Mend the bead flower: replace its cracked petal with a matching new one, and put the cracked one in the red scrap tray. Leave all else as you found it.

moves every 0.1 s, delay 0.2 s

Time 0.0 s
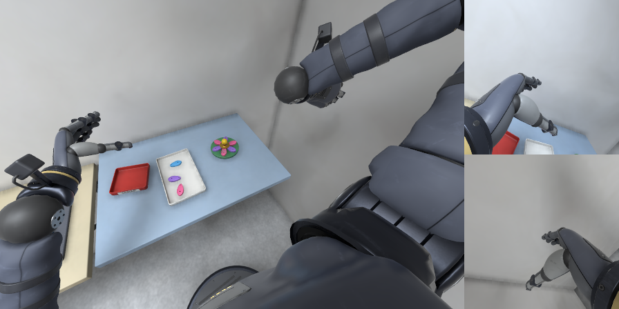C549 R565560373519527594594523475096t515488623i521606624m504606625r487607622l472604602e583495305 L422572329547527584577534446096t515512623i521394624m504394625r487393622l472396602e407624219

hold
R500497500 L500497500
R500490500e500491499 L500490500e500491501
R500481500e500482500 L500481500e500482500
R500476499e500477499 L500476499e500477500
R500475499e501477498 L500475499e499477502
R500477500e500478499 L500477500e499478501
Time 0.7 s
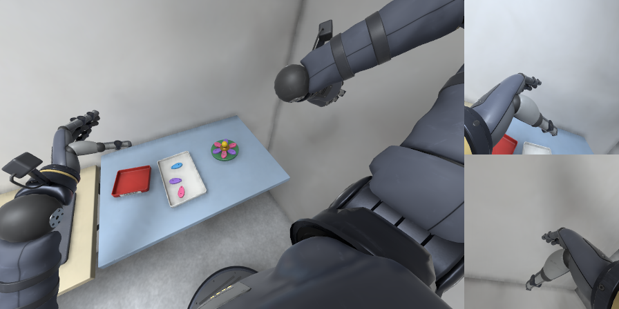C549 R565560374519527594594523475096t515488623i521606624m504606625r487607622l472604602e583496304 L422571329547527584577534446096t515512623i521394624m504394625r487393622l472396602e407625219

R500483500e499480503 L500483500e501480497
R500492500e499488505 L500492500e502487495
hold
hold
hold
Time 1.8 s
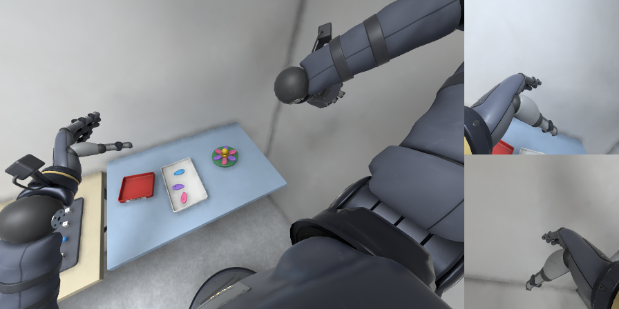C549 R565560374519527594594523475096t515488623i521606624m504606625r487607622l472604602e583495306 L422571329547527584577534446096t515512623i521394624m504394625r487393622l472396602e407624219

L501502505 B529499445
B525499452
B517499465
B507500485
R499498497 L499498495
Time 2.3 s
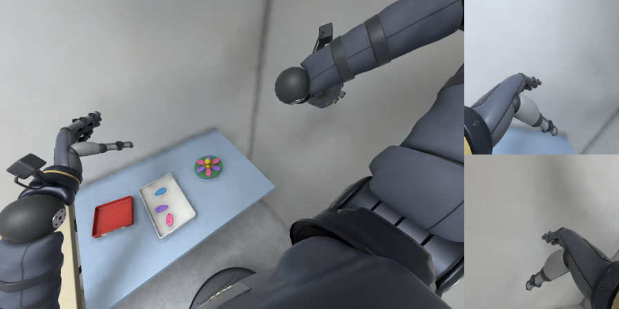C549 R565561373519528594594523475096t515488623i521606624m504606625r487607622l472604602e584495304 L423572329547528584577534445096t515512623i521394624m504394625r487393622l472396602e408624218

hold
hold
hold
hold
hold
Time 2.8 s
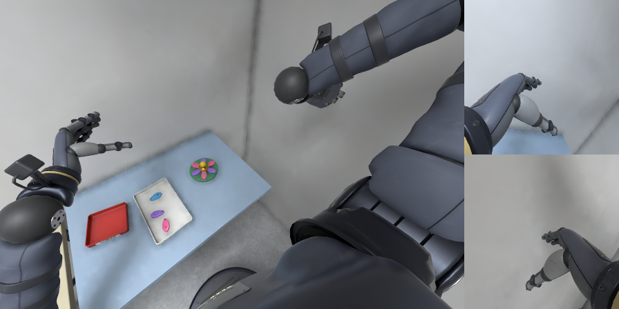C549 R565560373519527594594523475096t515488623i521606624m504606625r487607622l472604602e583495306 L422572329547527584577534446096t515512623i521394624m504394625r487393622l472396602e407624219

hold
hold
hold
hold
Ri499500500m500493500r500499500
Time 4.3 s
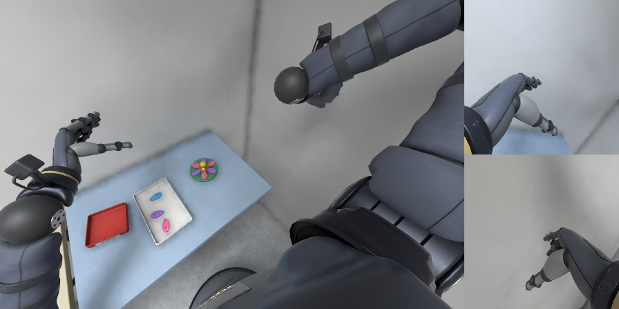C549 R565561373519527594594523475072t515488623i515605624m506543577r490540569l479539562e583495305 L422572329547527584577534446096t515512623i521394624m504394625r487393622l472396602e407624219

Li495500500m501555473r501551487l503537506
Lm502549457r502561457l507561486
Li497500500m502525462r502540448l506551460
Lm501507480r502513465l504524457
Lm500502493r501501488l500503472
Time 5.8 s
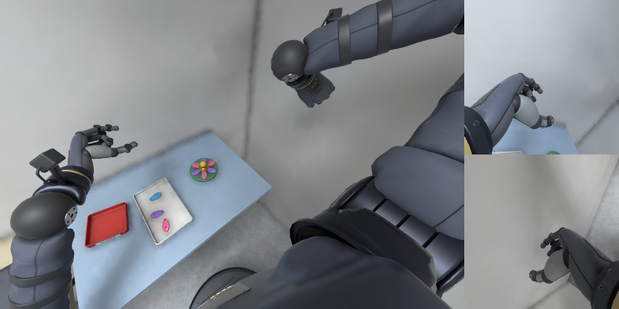C549 R560563372521542588575550458036t515510624i515578625m506544575r490540567l478539559e590501306 L427579330546537580578526443036t515490624i515422625m506457575r490460566l479461560e410625222

R480511497492525544500t500501500i500495500m500500499 L525532509485496504500t500492499i501511498m500500499r500500499l500499499e505496516
R480511497493527544500t501514497i502480496m500500497r500500498l501501498 L525532508487495505500t500499500i500502500r499500500e496492516
R481511497492528543500t500501500i500499500m500499500r500500499l501500500 L525533507488494506500t500493499i500506499e494491517
R482511497492528541500t501515497i501489497m500500499r500501498l500500499 L524532507490494507500t501479495i502518495m500500498r500500498l501500498e496491518
R485510497493524533500t500497501i499509502m500500502r500500501l500500501e520558500 L520527507493495507500t500500501i500497500m500500501r501500500l501500501e503495515
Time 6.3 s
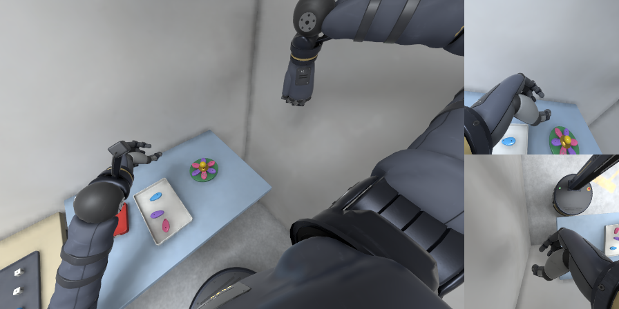C549 R547571370511570570485571431011t516526623i516560624m506544573r490540566l479539558e606525308 L441599335537561570582515444019t515478624i516432625m506457574r490460566l478461559e414624231

R487508498494519525500t499496501r500500501e512530494 L515521505495496506500t500507502i499491502
R487506497494516521500m500500501e509499485 L513518504496497505500t499511502r500500501
R487505496493517522500e509481477 L513519503497496506500
R485508496491524529500e511481471 L516522504497495507500
R484511497488530535500 L518525504498495507500
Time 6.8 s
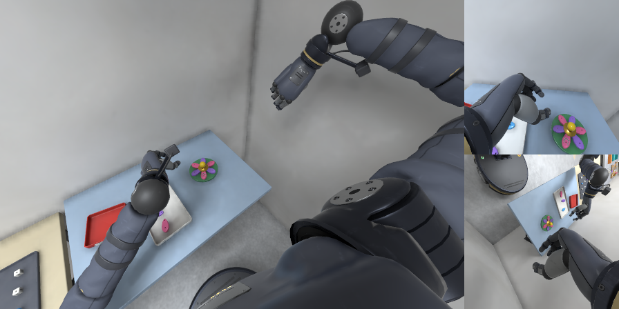C549 R539575368496580560431541440017t515524624i515568626m506543575r490540566l479539559e613539305 L449611337524572566584518449018t515476625i515430625m506457575r490460566l479461560e417623236

R483512497485531537500 L516526504499496507500
R482513497484531537500 L511525503499497505500
R481513496483531535500 L506525502499498503500
R481513496481531533500 L502523501
R481513496479530532500 L500518500e499502495
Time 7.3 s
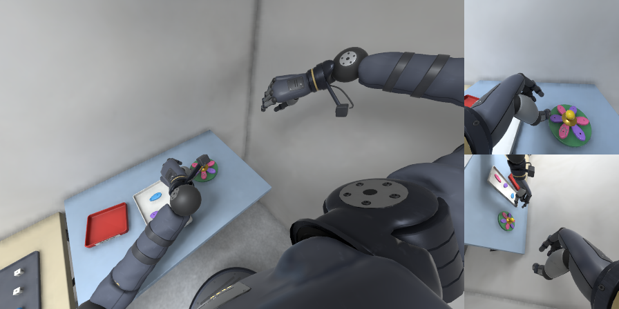C549 R529581366472584547404477484018t515524624i515569626m506543574r490540566l479539559e618534292 L456624340510576565585527455019t515477624i515430625m506457575r490460566l479461560e426626238

R481514496477529530500 L500512500e498501497
R481514497476528528500 L500506500e499501498
R480514496475527527500e500534509 Le500500499
R479514496475527525500
R480514496474526522500
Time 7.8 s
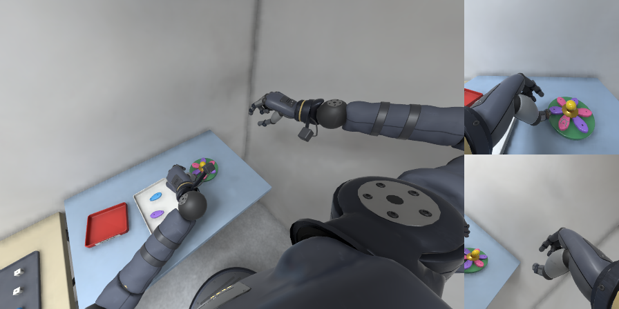C549 R518588364448577537441437550018t515524624i515569626m506543574r490540566l479539559e621548290 L457633340509576564585528456019t515477624i515430625m506457575r490460566l479461560e427627236

R480514496473525520500 L499501500
R480514496472524518500
R479513496472523516500 L500500500
R479513496472522513500
R479512496472521510500
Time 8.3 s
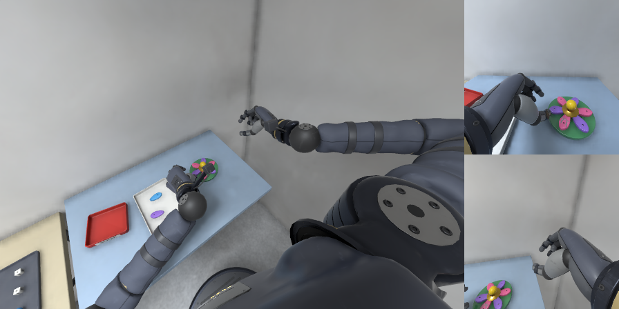C549 R507595361433568529499461592018t515524624i515569626m506543574r490540566l479539559e615555305 L457633340509576564585528456019t515477624i515430625m506457575r490460566l479461560e427627236

R479512496473520507500
R479512497473519504500
R478512497474518501500
R478512497475517498500e457492533
R478512496476516495500
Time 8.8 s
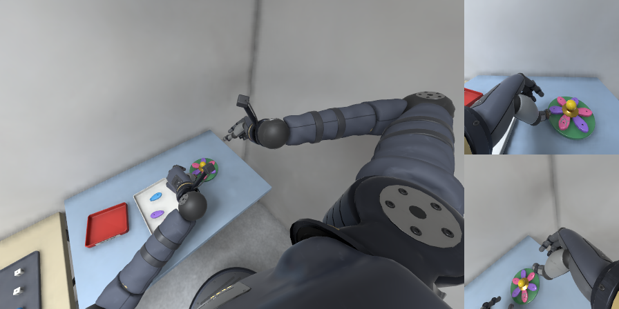C549 R495602359430568520539513591018t515524624i515569626m506543574r490540566l479539559e598556326 L457633340509576564585528456019t515477624i515430625m506457575r490460566l479461560e427627236

R477511496478515492500
R477511496479514489500
R476511496481513487500
R476511496484512485500e443495516 Le500501500
R476512495487511482500e440492512
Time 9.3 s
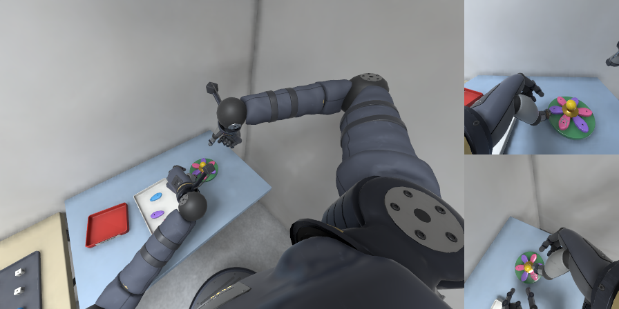C549 R483609357442581508567541562018t515524624i515569626m506543574r490540566l479539559e573554341 L457634340509576564585528456019t515477624i515430625m506457575r490460566l479461560e427627236

R477511496489510481500e439494507
R479511496492509482500e442497502
R482512497495507485500
R487515498498505488500
R493519498499503492500
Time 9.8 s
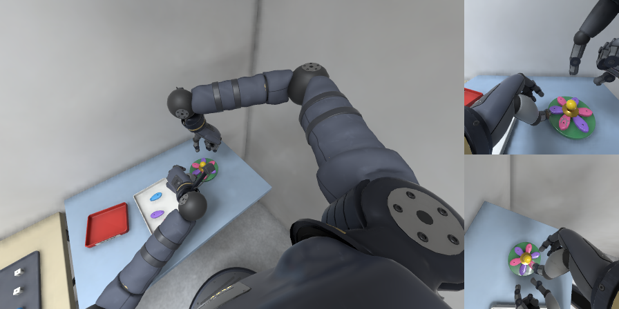C549 R472615354471596496588528537018t515524624i515569626m506543574r490540566l479539559e541550346 L457633340509576564585528456019t515477624i515430625m506457575r490460566l479461560e427627236

R497521499499502496500
R499519500
R500513500
R500507500
R500503500
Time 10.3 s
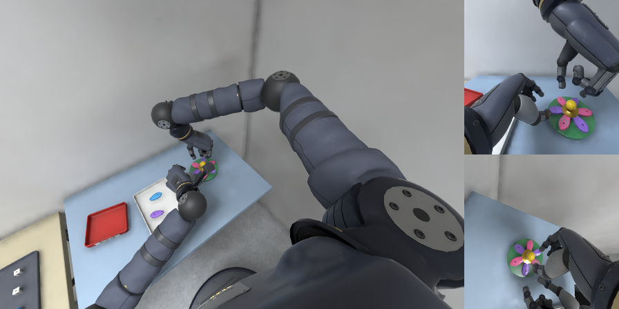C549 R469625353484599494593517531018t515524624i515569626m506543574r490540566l479539559e529555345 L457632340509576564585528456019t515477624i515430625m506457575r490460566l479461560e427627236

hold
hold
R501503501 L503500503
R501507501 L505501507
R500512501 L505503507
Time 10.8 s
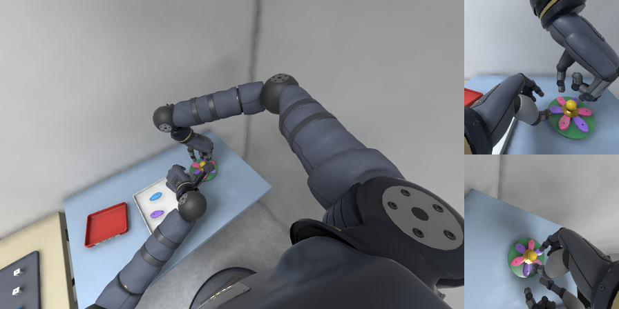C549 R469627353484598494593517531018t515524624i515569626m506543574r490540566l479539559e529556345 L457633340509576564585528456019t515477624i515430625m506457575r490460566l479461560e427627236

R500517500500499500500 L504505505501500500500
R500518499 L502509502
R500515499 L500513500e500499497
R500510500 L500514499e499499497
R500505500 L500513499
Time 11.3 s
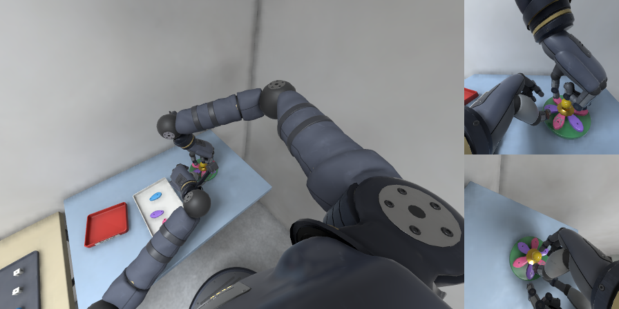C549 R469635353484598494593517532018t515524624i515569626m506543574r490540566l479539559e528561345 L459637343509576565585528456019t515477624i515430625m506457575r490460566l479461560e429627237

L500511500
L500506500
L500504500
hold
Lt498503501
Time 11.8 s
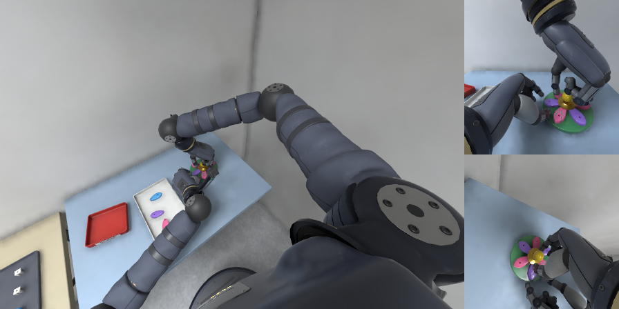C549 R469637354484598494593517532018t515524624i515569626m506543574r490540566l479539559e528562345 L459641343509575565585528456017t516475624i515430625m506457575r490460566l479461560e429628236

hold
Rt500505500i500494500 Lt497504501
Rt500506500
Rt500506500i499498499 Lt496505501
Rt500505500i500500499
Rt500504500 Lt496506500
Rt500505498i501490498m500500499r500500499
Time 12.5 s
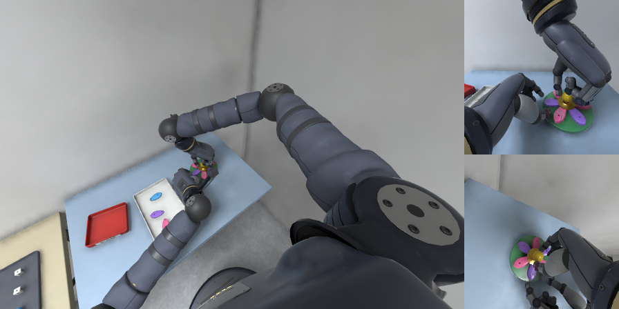C549 R469637354484598494593517532011t515529625i515568626m506543574r490540566l479539559e528562345 L459641343509575565585528456017t516475624i515430625m506457575r490460566l479461560e429628236

R500501501500499500500t501509497i502484496m500500497r500500497l500500497
R500501501500490500500t501509497i502484496l501500497 Lt495506501
R499500501500478500500t501511497i502485496m500500497r500500497 Lt495507501
R498500501500463500500t502514495i503483495m500500497r500500497l501501498e512488503
R497500502500450501500t501517494i503481494m500500497r500500497l500500498 Lt495507501e500500501
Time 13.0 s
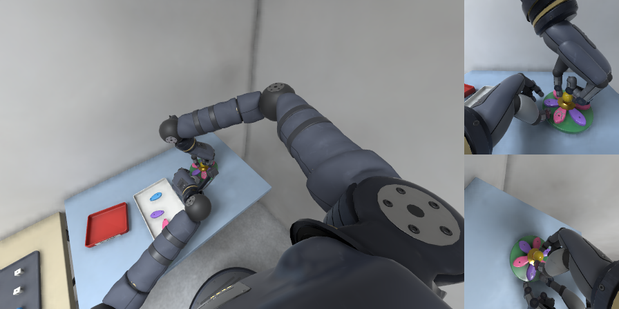C549 R469637354485599493589517542009t515531624i515566625m506543571r490540563l479539557e528562345 L459641343509575565585528456017t516476624i515430625m506457575r490460566l479461560e429628236

R497500502500444500500t502519494i504478493m500500497r500500497l500500498 Lt494508501
R497500501500442500500t503521493i504476492m500500497r500500497l500500498
R498500500500443500500i504476491m500500497l500501498 Lt495508500
R497500500499443501500t503523491i504474490m500500497r500501498l500501498e530491500
R497500499499443500500m500500497
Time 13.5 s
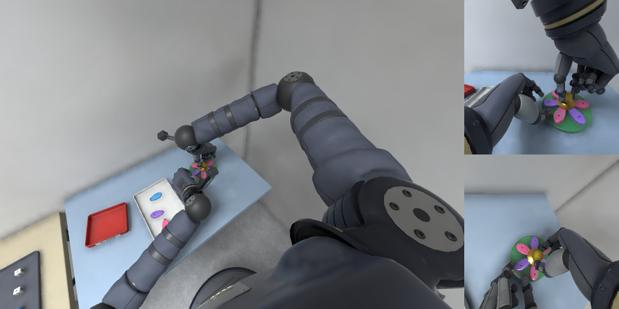C549 R469637354497599483518517597008t514531624i515565625m507544567r490540559l479540553e538555346 L459641343509575565585528456018t515476624i515430625m506457575r490460566l479461560e429628236

R497500498500443500500e526491498 Lt495509501
R497500498500447501500t504522492m500501499r499501499l500501499 Le501497499
R498500497499452501500 Lt495509501
R498500497499456500500e504490499
R499500498499461500500r500501499
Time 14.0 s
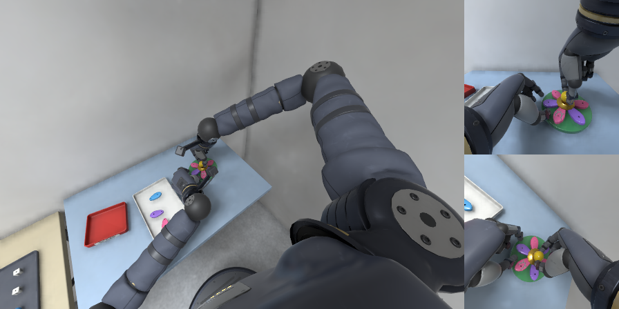C549 R468636354513599489427517566008t513531624i515565625m507544563r490541557l478541552e552550346 L459640343509575565585528456019t514477624i515430625m506457575r490460566l479461560e429628236

R499500498499464500500 Lt496509501
R499500498499464500500e504511500
R499500497499463500500e505526501
R499500497499463500500t505523491r500501499e506536499 Lt497508501
R500500498499461500500e500541498
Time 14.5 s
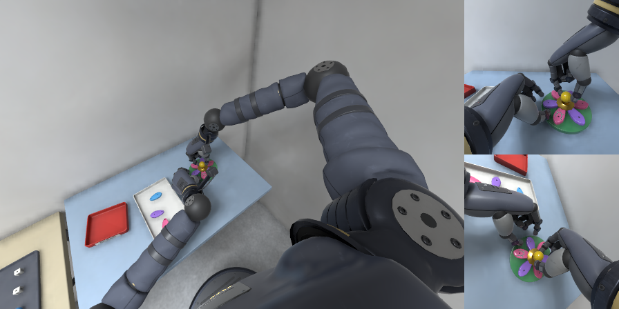C549 R468636354517598501402517501009t514531624i515565625m507544563r490542556l478542551e554549346 L459640343509575565585528456019t514477624i515430625m506457575r490460566l479461560e429627236

R501501497499455499500
R501500497499448499500 Lt496507500
R501500497499444499500 Lt495507500
R502500498499443499500 Lt495506500
R503500498500443499500
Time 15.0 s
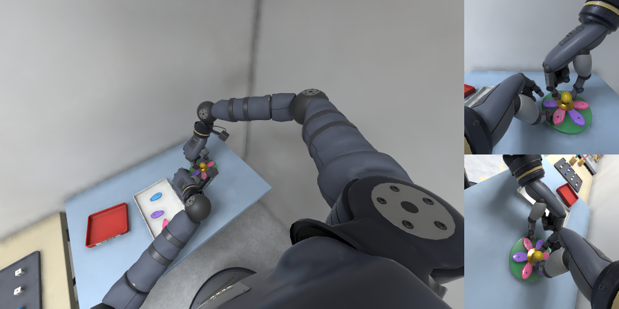C549 R468637354512598513433518428009t515531624i515564625m507544563r490543556l478542551e551566345 L459641343509575565585528456021t516479625i515430625m506457575r490460566l479461560e429628236

R503500499500443500500e466499499 Lt494505500
R502500500500443500500 Lt494504500
R502500501500446499500e470489498
R502500501500457499500 Lt493504500
R501499502500471499500 Lt493503500
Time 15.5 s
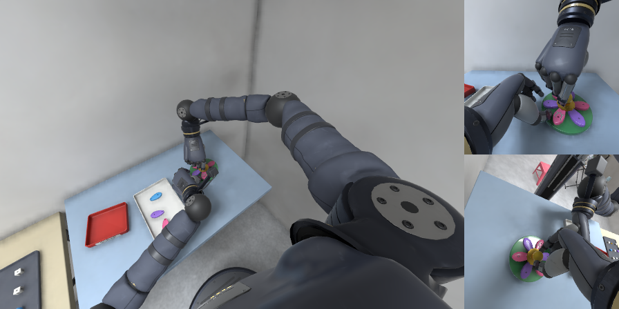C549 R468637353493598516539517410009t516530624i515564625m507544563r490543556l478542551e530566345 L459641343509575565585528456021t516479625i515430625m506457575r490460566l479461560e429628236

R501500502500486500500
hold
Lt493502499
Lt492502499
Rt502517495i503483495
Rt501505499i501495499
R500500501500503500500t500499500i500501500 Lt492502500
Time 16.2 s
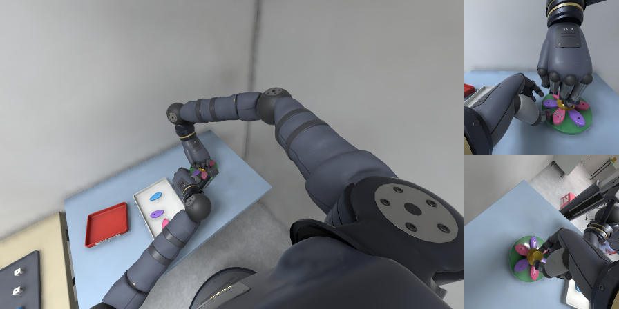C549 R468636353489599513562517423009t515530624i515564625m507544563r490543556l478542551e527564344 L460641343509575565585528456020t516478624i515430625m506457575r490460566l479461560e429628236

R500500501500512500500t500498500i500502500
R500500501500524500500t500497500i500503500 Lt492501500
R499501500500539500500t501497500i500503500e517503502
R498501500500551500500 Lt492501500
R497500500500556501500t500498500m500499504r500499502l501498502e532500503 Lt492501500
R498500500500557501500t500498500m500499507r500498506l501498506
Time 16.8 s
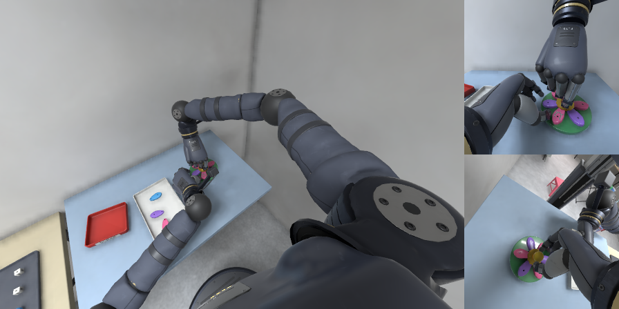C549 R469637353496598517523517404016t515526624i515569626m507545563r490543556l478542551e533566345 L460641343509575565585528456020t515478624i515430625m506457575r490460566l479461560e429628236

R498500501500557500500m500499507r500499504l500500504
R498500501500557500500m500500506r500499507l500499503e535495500
R498500502500555501500m500500504l500500502
R499500502500553501500
R499500502500548501500m499500502r500500502l500500502
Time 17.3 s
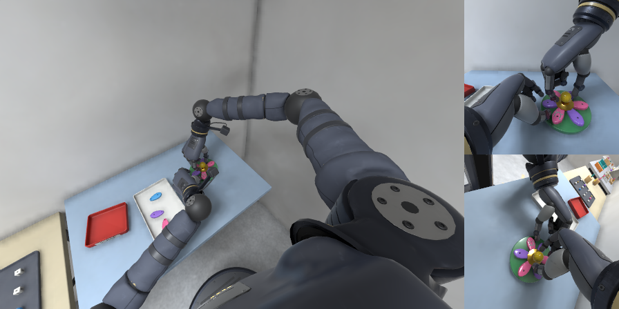C549 R468637353512598514435518426017t515524624i515570626m507543571r490541562l478540556e548565346 L460641343510575565585528456019t515477624i515430625m506457575r490460566l479461560e429628236

R499500501500543500500e514487499
R499500501499541500500
R499500501499541500500l501500501
R500501502500541500500
R500501502500543500500
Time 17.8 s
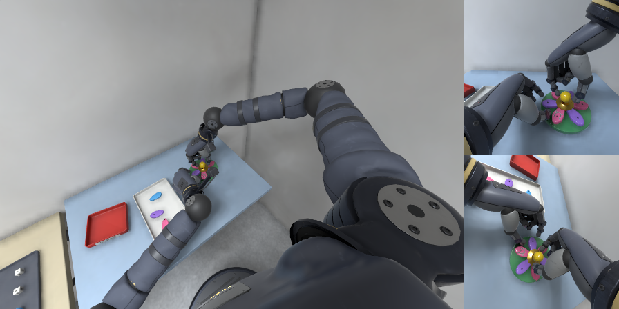C549 R468636354518598500402518502017t515524624i515570626m506543574r490540566l478539559e558560345 L460641343510575565585528456019t515477624i515430625m506457575r490460566l479461560e429628236

R500500502500545500500
R499500501500547500500
R500501502500552500500
R501501502500556500500
R501500501500557500500e471509502
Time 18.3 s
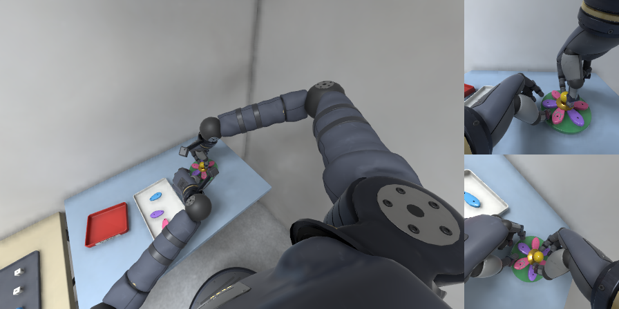C549 R468636354512598487433518573017t515524624i515570626m506543574r490540566l479539559e557561345 L460641343509575565585528456019t515477624i515430625m506457575r490460566l479461560e429628236

R501500501500557499500
R501500501500558499500
R501501499500558500500e467513497
R501501499499557500500
R501501499499555499500 Lt492501499
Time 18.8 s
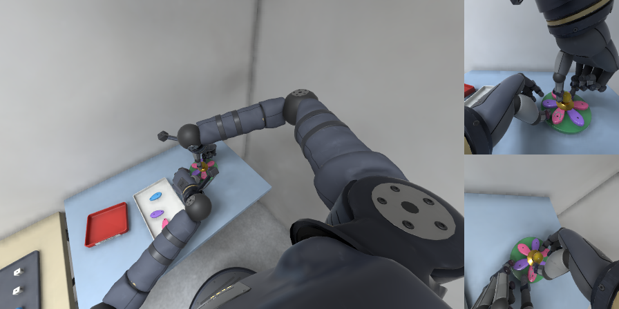C549 R469636354492599485540517590017t515524624i515570626m506543574r490540566l479539559e539568345 L460640343510575565585528456019t515477625i515430625m506457575r490460566l479461560e429627236

R500501499499545499500e480509496
R499501499500532500500
R500500500500517500500
hold
hold
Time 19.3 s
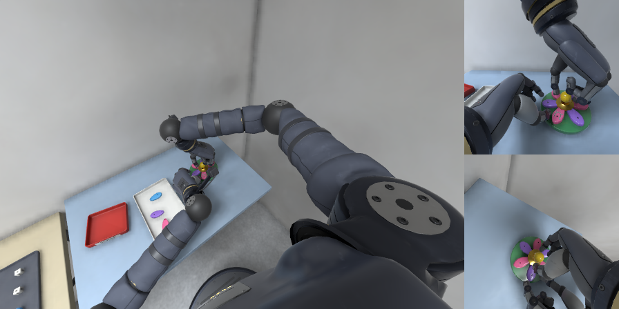C549 R469636354483598494591518536017t515524624i515570626m506543574r490540566l479539559e531573343 L460641343510575565585528456019t515477624i515430625m506457575r490460566l479461560e429628236

R499501500500500500500
hold
Rt500502501i500495500
Rt500509501i500494500
R500500501t500504500i500493500
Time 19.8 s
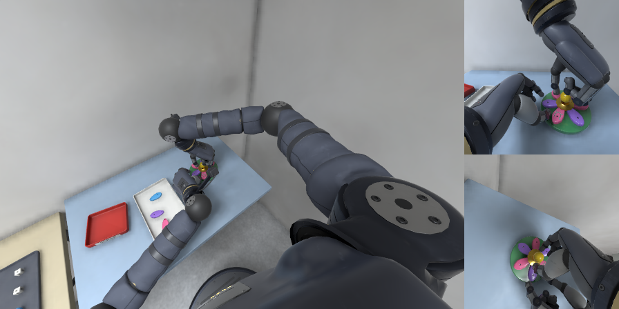C549 R469636354483598495593518532017t515524624i515570626m506543574r490540566l479539559e531574343 L460641343509575565585528456019t515477624i515430625m506457575r490460566l479461560e429628236

Rt499506500i500494500 Lt493502500
R500500501500499500500t500505498i501494498m500501500r500500499
R499500501500491500500t501512496i502489496m500500497r500500497l500500498
R499501501500479500500t501516495i502485495
R499500502500464500500m500500497r500500497l501500497
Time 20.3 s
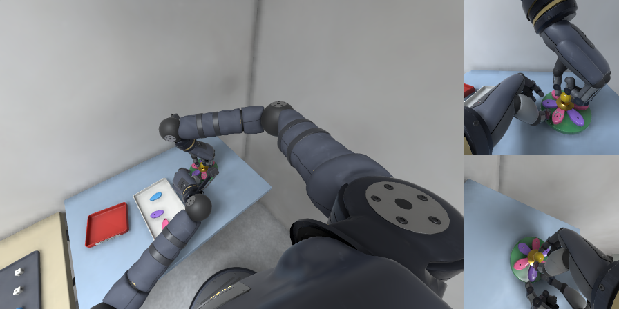C549 R469636354483598494593518534011t515528625i515565626m506543574r490540566l479539559e531573343 L460641343509575565585528456019t515477624i515430625m506457575r490460566l479461560e429628236

R499500502500451500500t501515496m500500497r500500497e519486505
R498500502500445500500m500500497r500500497l501500498
R498500501500443500500m500500497r500500497l500500498
R498500501500443500500e531488502
R498500500500443500500m500500497r500500497l500500498
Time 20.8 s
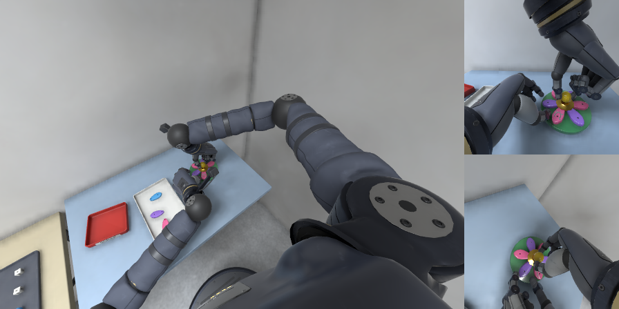C549 R469637354491598485550517585010t515529624i515564625m506543569r490540561l479539556e539569345 L460641343509575565585528456019t515477624i515430625m506457575r490460566l479461560e429628236

R498500500500443500500e531490499 Lt493503500
R498500499500443500500m500500497r499501498l500501498
R498500499500446500500e522490498
R498501499499450500500m500501498e514486499
R499501499499454500500t501514496r500501499l500501499
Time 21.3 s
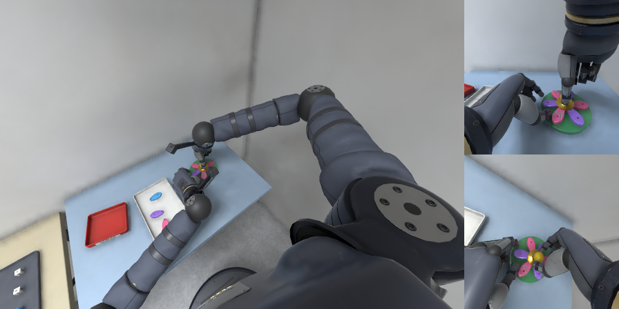C549 R468636354509599486449517585010t515529624i515564626m506544565r490540558l479540553e555563345 L460641343509575565585528456019t515477624i515430625m506457575r490460566l479461560e429628236

R499500499499457500500
R499501499500459500500
R499501499500459500500m500501499r500502499
R500500499500459500500e493504501 Lt494503500
R500500499499458500500
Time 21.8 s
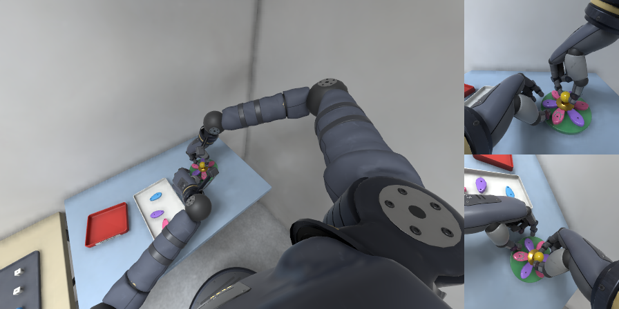C549 R468636353518598497403518518010t515529624i515564626m506545563r490541557l478541551e558559345 L460641343509575565585528456019t515477624i515430625m506457575r490460566l479461560e429628236

R500501499500454500500e486523500
R500501499500448500500
R501501499500445500500 Lt494503501
R501501500500443500500
R501501500500442499500e463501500
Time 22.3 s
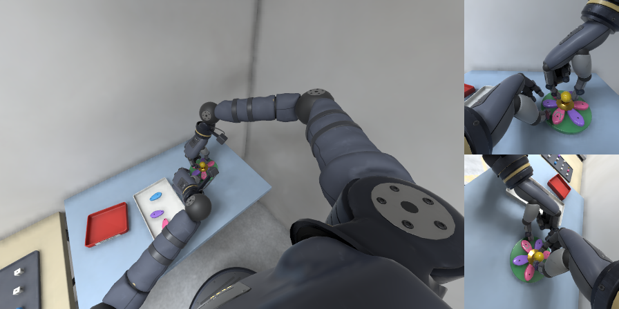C549 R468636353514598511422518440011t516529624i515564626m506545562r490543556l478541551e552566345 L459640343509575565585528456019t515477624i515430625m506457575r490460566l479461560e429628236

R501501500500442499500
R501501501500443500500e466496498 Lt495503500
R501501501500444500500e470491498
R501500501501453499500 Lt495503499
R500500501501466499500
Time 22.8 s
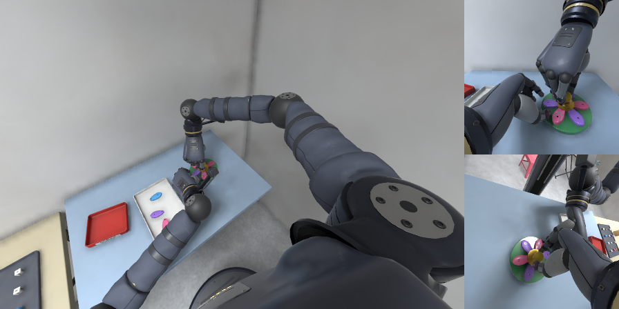C549 R469637353497599517514517403011t516529624i515564625m506545562r490543556l478541551e534568345 L460641343509575565585528456019t515477625i515430625m506457575r490460566l479461560e429628236

R500501501500481500500
Rt498515496
Lt495503500
hold
Rt500513496i502488496
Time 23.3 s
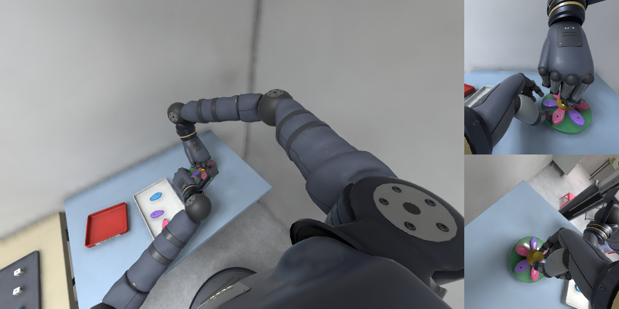C549 R469636353489599513562517423011t516529625i515564625m506545562r490543556l478541551e528565344 L459641343509575565585528456019t515477624i515430625m506457575r490460566l479461560e429628236

Rt500505499i501495499
R499501501501501500500t500499500i500501500 Lt495504501
R499500501501509500500t500498500i500502500
R499500500500519500500t500497500i500503500e506500501
R499501500500534500500t500496500i500503500
R499501501500548500500i500504500m500499504r500499504l500500502e521502503
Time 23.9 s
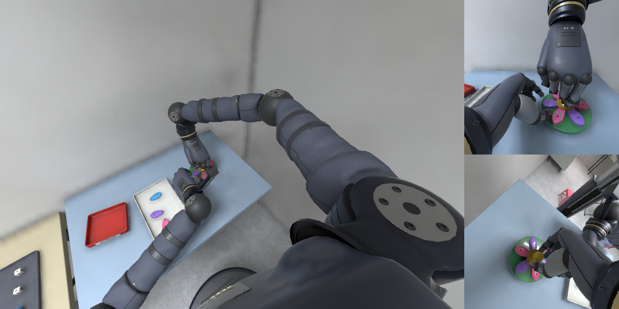C549 R469636353490598515554518418014t516527625i515566626m506545562r490543556l478541551e528566345 L459641343509575565585528456019t515477625i515430625m506457575r490460566l479461560e429628237

R499501501500555500500i500502500m500499506l500499503
R498500501500557501500m500500506r500497504l501498506
R498500501500557501500m500500504r500499505e537499501 Lt495504500
R498500502500557501500r500499505l500500503
R498500502500555501500m500500502r500500504l500500502e533493499
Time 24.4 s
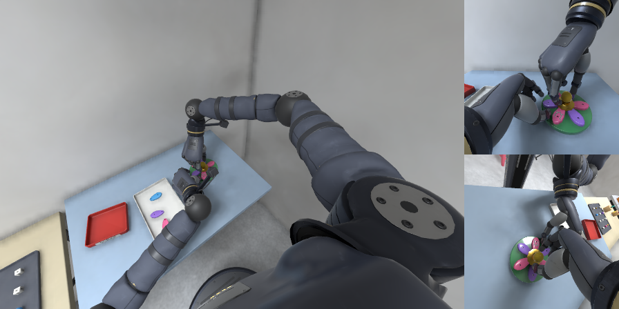C549 R468637353508598517458518411019t516523625i515570626m506545569r490540562l479539557e544567346 L459641343509575565585528456019t515477625i515430625m506457575r490460566l479461560e429628236

R499501502500553501500m500500502l500500502
R499500502500550501500m500500502
R500500501499546500500m500500502r500500501e516488499
R500500501499543500500m500500502
R499501501500542500500
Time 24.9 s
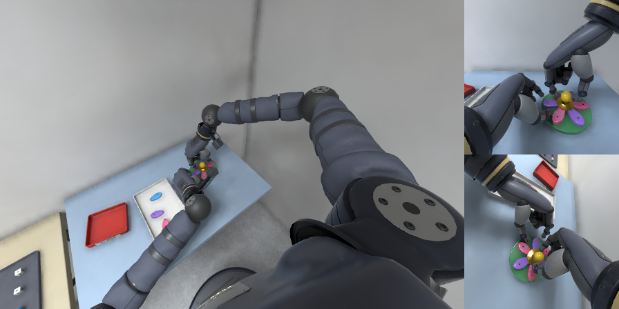C549 R468636354518598504403518484019t516523625i515570626m506544572r490540566l478539559e557562345 L459641343509575565585528456019t515477624i515430625m506457575r490460566l479461560e429628236

R499501502500542501500m500500502e504501499 Lt495504500
R500500502500542501500
R501500502500545500500
R500500502500549500500
R500501502500553500500
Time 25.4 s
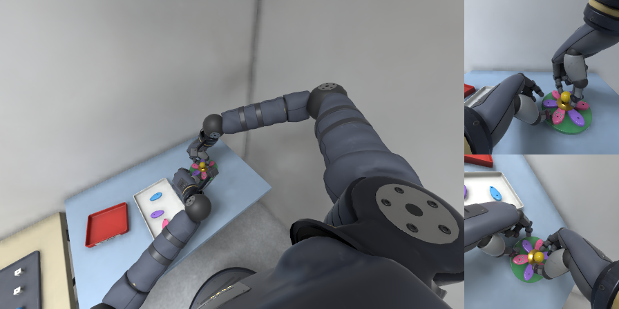C549 R468637353515599491415517550019t516523625i515570626m506544574r490540566l478539559e559561345 L459641343509575565585528456019t515477624i515430625m506457575r490460566l479461560e429628236

R500501502500555500500e475510502
R501501501500557500500
R501500501500558500500e467509501
R501501500500558499500
R501501500500557499500e467511498
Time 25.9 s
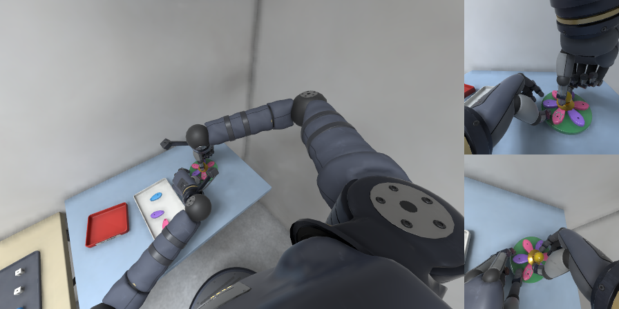C549 R468637354498599483507517598019t516523625i515570626m506544574r490540566l478539559e547568345 L459641343509575565585528456019t515477624i515430625m506457575r490460566l479461560e429628236

R501501499499557499500
R501500499499556500500
R501501499499546500500e481511495
R501501499500533499500e486503497
R500501500500519499500
